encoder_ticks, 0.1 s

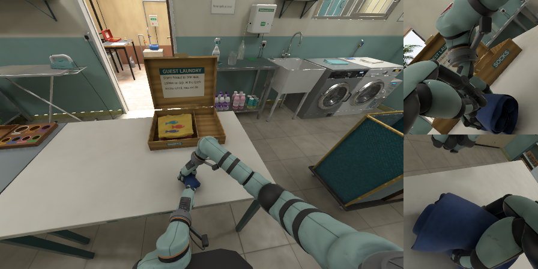R joints 45 15 -32 75 99 -102 -34, 453 -9 827, -1 1 -100, -29 96 1, 23, tips 13 22 104, 18 56 105, 4 59 105. L joints 6 13 -58 124 -25 -75 72, 359 -15 889, 55 -14 -82, -80 20 -57, 0, tips 12 -44 103, 21 -41 104, 3 -41 105. Torso joints 276. Base. Head -9 37. Camera 126 -13 1410, 73 -12 -68, -15 -99 1
2556,2213,1680,2902,3179,891,1657,23,13,22,104,18,56,105,4,59,105,2119,2198,1390,3459,1769,1195,2871,0,12,-44,103,21,-41,104,3,-41,105,276,0,0,2048,1950,2472

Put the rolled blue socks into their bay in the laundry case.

2562,2216,1690,2920,3192,865,1685,21,13,23,104,18,55,104,4,59,105,2119,2198,1390,3460,1769,1195,2870,0,8,-39,103,21,-40,104,3,-41,105,276,0,0,2048,1949,2472
